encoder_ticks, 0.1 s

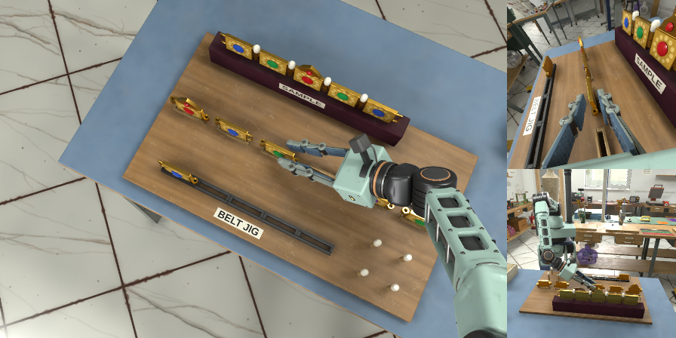R joints 14 67 12 74 65 51 51, 700 147 64, 29 79 -55, 94 -34 0, 26. Torso joints 436. Base. Camera 408 189 1039, 25 3 -97, 12 -99 0
2209,2811,2182,2886,2792,2629,2628,26,436,0,0,2048

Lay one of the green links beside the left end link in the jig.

2209,2813,2180,2882,2787,2635,2629,0,436,0,0,2048
